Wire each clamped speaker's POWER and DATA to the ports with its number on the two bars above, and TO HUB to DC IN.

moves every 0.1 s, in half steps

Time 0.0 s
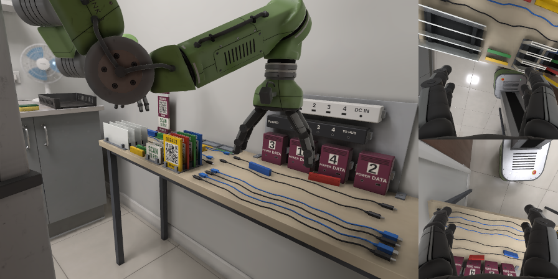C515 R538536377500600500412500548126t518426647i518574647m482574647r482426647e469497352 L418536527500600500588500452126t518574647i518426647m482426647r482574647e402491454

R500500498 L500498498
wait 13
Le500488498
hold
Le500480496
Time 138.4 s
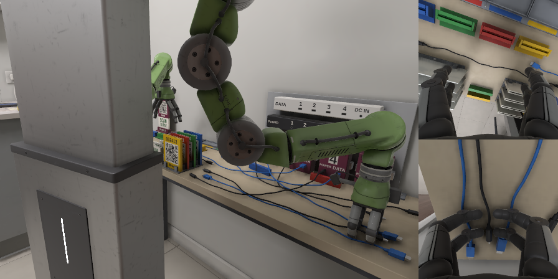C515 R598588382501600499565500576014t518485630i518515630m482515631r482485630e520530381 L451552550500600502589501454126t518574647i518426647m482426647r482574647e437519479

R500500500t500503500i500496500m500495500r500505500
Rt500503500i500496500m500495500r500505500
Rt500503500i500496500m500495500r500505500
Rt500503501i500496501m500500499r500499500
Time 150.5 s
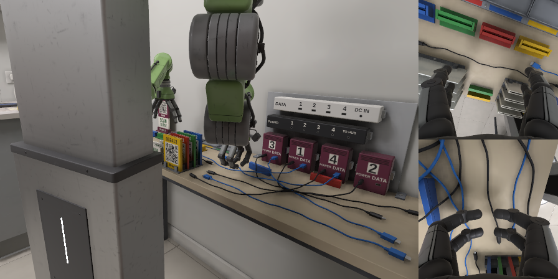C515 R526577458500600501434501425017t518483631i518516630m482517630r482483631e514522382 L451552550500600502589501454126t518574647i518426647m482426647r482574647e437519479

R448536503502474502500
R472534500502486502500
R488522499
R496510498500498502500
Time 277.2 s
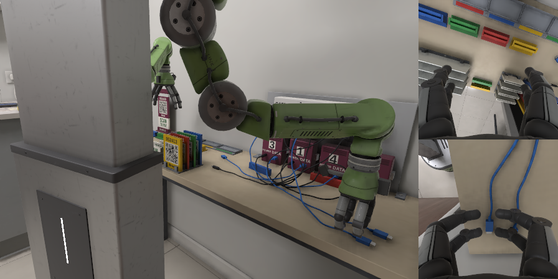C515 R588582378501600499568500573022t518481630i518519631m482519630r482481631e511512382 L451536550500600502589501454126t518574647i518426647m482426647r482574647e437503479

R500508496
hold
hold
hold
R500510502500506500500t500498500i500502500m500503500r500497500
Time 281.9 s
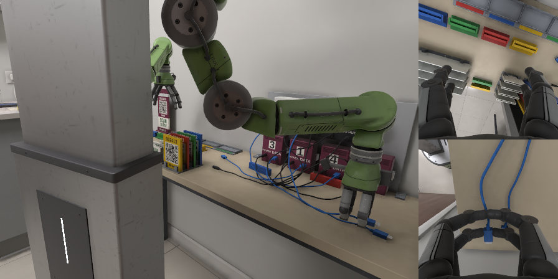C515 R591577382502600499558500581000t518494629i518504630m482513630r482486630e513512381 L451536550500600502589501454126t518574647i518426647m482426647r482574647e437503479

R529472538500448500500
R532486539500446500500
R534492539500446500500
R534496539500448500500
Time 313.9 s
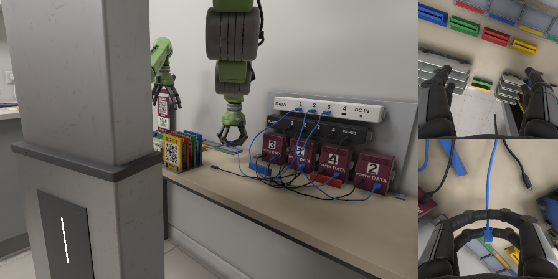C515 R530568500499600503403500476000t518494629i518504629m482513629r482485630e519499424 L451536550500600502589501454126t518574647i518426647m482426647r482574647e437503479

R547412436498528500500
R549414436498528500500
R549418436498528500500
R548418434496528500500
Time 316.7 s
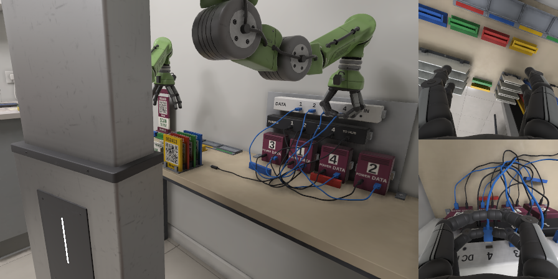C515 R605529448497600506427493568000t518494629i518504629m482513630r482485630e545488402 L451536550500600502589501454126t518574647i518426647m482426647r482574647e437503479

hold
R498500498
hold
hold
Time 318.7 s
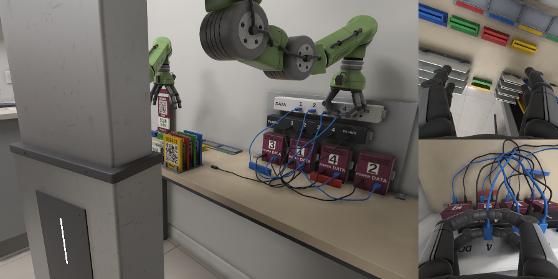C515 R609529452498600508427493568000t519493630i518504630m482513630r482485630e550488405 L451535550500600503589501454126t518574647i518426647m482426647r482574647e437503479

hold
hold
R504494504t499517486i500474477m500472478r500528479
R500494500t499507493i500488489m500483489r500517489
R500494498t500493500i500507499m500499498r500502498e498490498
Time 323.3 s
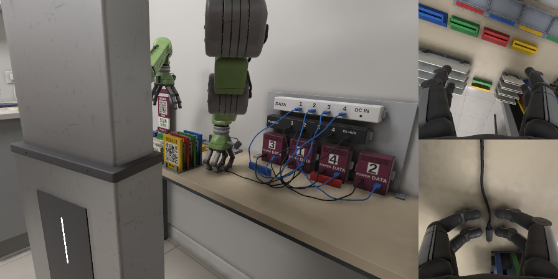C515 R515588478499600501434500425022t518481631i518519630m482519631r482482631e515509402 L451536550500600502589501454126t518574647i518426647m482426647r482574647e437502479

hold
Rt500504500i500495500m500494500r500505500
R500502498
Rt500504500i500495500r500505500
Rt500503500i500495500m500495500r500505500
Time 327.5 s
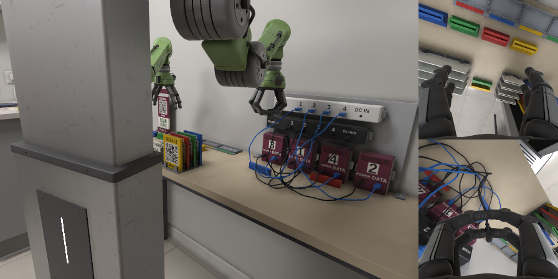C515 R556530461499600503400499493000t518495629i518504629m482510629r482489629e521491394 L451536550500600502589501454126t518574647i518426647m482426647r482574647e437502479

R599470443498544500500e524474502 Le500498500
R599478435498544500500
R596482427498542498500
R594486424500542498500
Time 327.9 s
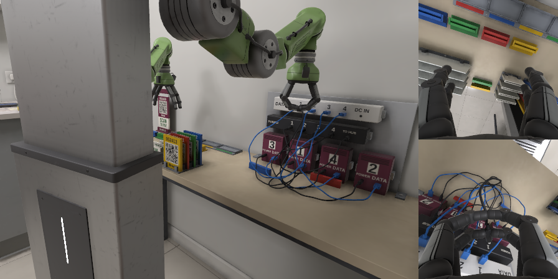C515 R577525448500600502403499525000t518495629i518504629m482510629r482489629e526487394 L451536550500600502589501454126t518574647i518426647m482426647r482574647e437502479

R592490422500544498500
R594492426498546498500
R599498439498548500500
R603508459502548502500e569498514
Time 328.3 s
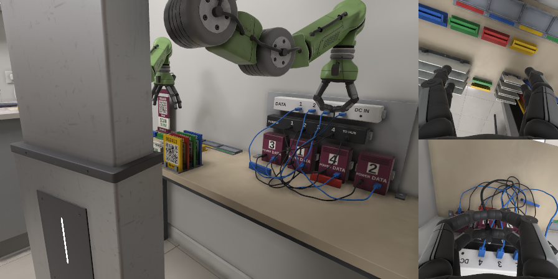C515 R594523435500600502415499552000t518495629i518504629m482510629r482489629e535486394 L451536550500600502589501454126t518574647i518426647m482426647r482574647e437502479

R590520496507536507500e574500520
R571528528511522509500e573502526
R549526536508510505500
R529520530504504502500
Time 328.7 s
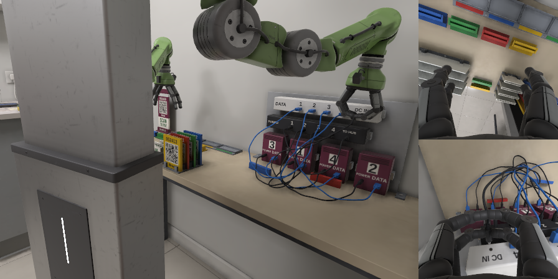C515 R613529437494599508429490570000t518495629i518504629m482510629r482489629e549486398 L451536550500600502589501454126t518574647i518426647m482426647r482574647e437503479

R512510517
hold
hold
hold
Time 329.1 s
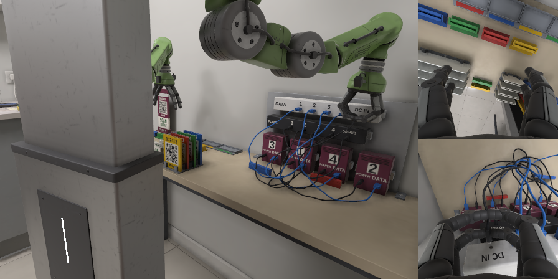C515 R615530439494599509430490570000t518495629i518504629m482510629r482489629e551486400 L451536550500600502589501454126t518574647i518426647m482426647r482574647e437503479

R498498500502500500500
hold
R500498502
R503494510
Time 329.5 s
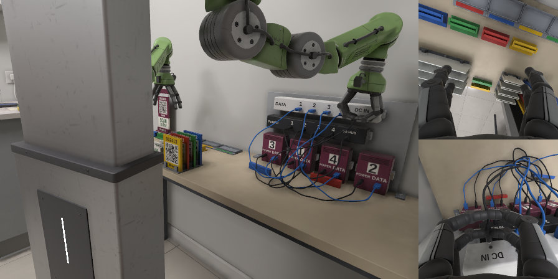C515 R615530440494599510430489570000t518495629i518504629m482510629r482489629e551486400 L451536550500600502589501454126t518574647i518426647m482426647r482574647e437503479

R505494512
R505498508
R504502504
R504504504
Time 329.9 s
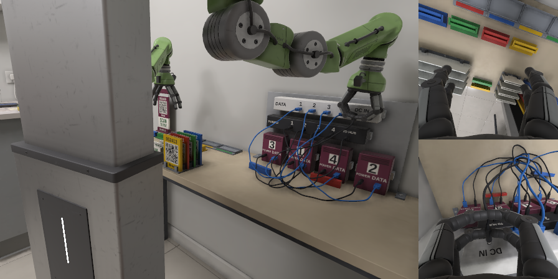C515 R616530442494599510430489570000t518495629i518504629m482510629r482489629e553486401 L451536550500600502589501454126t518574647i518426647m482426647r482574647e437503479

R502502504
R503498506
R505496508502500498500
R509494509
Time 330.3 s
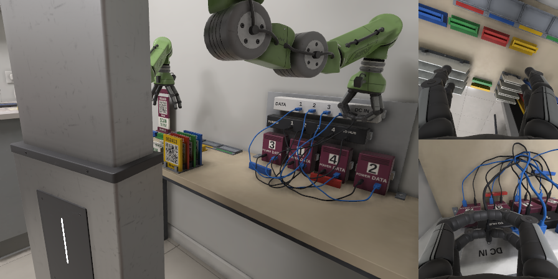C515 R617530442494599510430489571000t518495629i518504629m482510629r482489629e554486402 L451535550500600503589501454126t518574647i518426647m482426647r482574647e437503479

R511494511
R511496513502498498500
R513494515
R516494517
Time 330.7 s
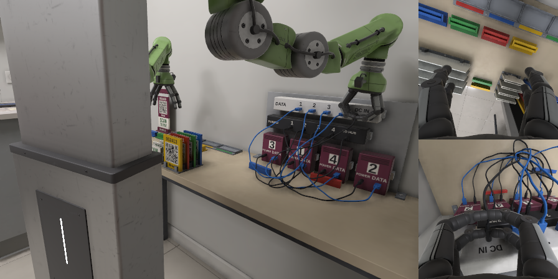C515 R618530444496599511430489570000t518495629i518504629m482510629r482489629e555486402 L451535550500600503589501454126t518574647i518426647m482426647r482574647e437503479

R511494513m500471477
hold
hold
hold
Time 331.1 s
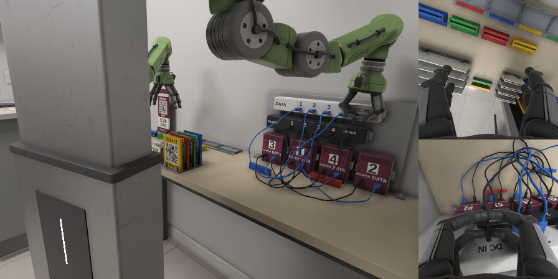C515 R618530444495599511430489570000t518495629i518504629m482510629r482489629e555486403 L451535550500600503589501454126t518574647i518426647m482426647r482574647e437502479

R507494507t501516488i500475479m500474480r500527480
R502494502t501506495i500488491m500485491r500516491
R500494500t500493500i500506499m500501499r500500499
Rt500489502i500513501m500506501r500495501
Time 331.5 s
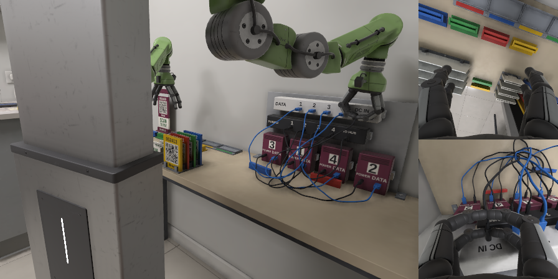C515 R618530444496599511430489570000t518491629i518506628m482511630r482487630e554486402 L451535550500600502589501454126t518574647i518426647m482426647r482574647e437502479

R500494500t500489502i500515502m500507501r500494501
R498492498t500493502i500512502m500507501r500495501
R491482491498500498500t500498500i500504501m500503501r500498501
R482468481496500498500t500501500i500499500
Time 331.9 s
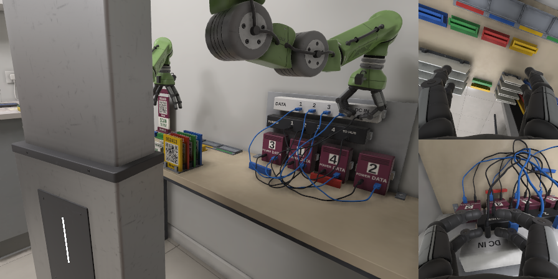C515 R618527443497599510429490570021t518482631i518519630m482518631r482482631e554485402 L451536550500600502589501454126t518574647i518426647m482426647r482574647e437503479

R473460468492498495500i500498500m500499500r500501500
R468460461487496493500
R470470460490496495500
R479480466492496497500
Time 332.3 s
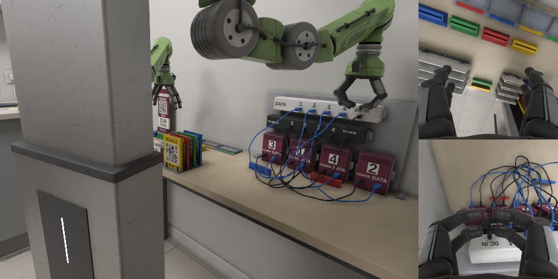C515 R612520435501600503428498569018t518483631i518517630m482517631r482483631e547482399 L451536550500600502589501454126t518574647i518426647m482426647r482574647e437503479

R490490479
hold
hold
hold
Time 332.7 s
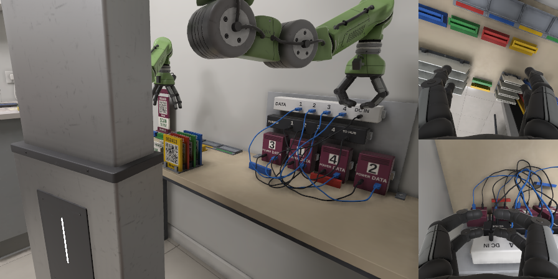C515 R612519434501600502427500568018t518484631i518517630m482517631r482483631e546481398 L451536550500600502589501454126t518574647i518426647m482426647r482574647e437503479

hold
hold
R496498496
R494498499
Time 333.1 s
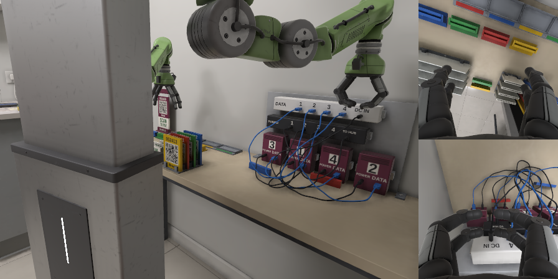C515 R611519433501600502427500568018t518484631i518517630m482517631r482483631e546481398 L451536550500600502589501454126t518574647i518426647m482426647r482574647e437503479

R496498498
hold
hold
R497498470t500494500i500506500m500506500r500494500
R495496438t500488501i500511500m500511500r500488500
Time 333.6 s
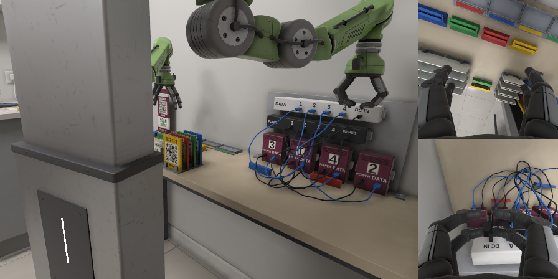C515 R611519432501600502427500568020t518482631i518518630m482518631r482482631e545481397 L451536550500600502589501454126t518574647i518426647m482426647r482574647e437503479

R492494408t500484502i500516502m500516502r500484502
R493494392t500485507i500518510m500518510r500482510
R493494394t500483515i500518516m500518515r500482515e479508466
R494496408t500485513i500514512m500515512r500485512e486510475
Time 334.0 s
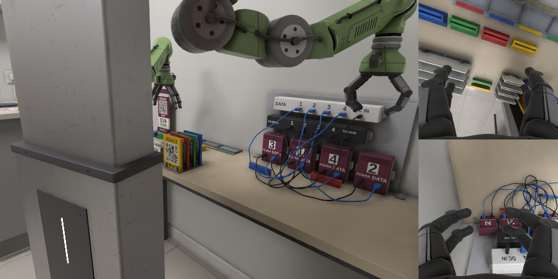C515 R610518411501600503427499568062t519462639i518539640m482539640r482461640e539482389 L451536550500600502589501454126t518574647i518426647m482426647r482574647e437503479

R496498432i500508506e490506483
R498498452e495504488
R498498474
hold
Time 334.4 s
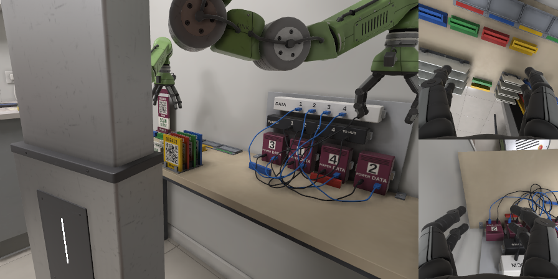C515 R609518400501600502427499568079t519452647i518547646m482548646r482452646e538483386 L451536550500600502589501454126t518574647i518426647m482426647r482574647e437503479

hold
hold
hold
hold
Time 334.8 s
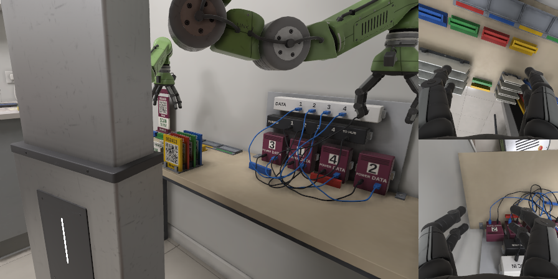C515 R609518400501600502427499568079t519452647i518547646m482548646r482452646e538483386 L451536550500600502589501454126t518574647i518426647m482426647r482574647e437503479

hold
hold
hold
hold
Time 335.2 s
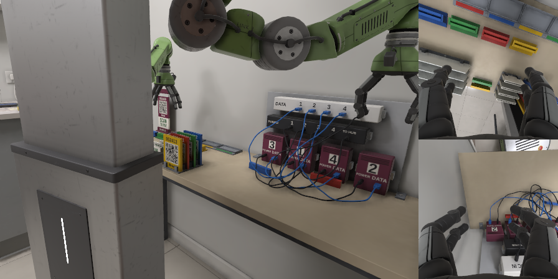C515 R609518400501600502427499568079t519452647i518547646m482548646r482452646e538482386 L451536550500600502589501454126t518574647i518426647m482426647r482574647e437503479

done
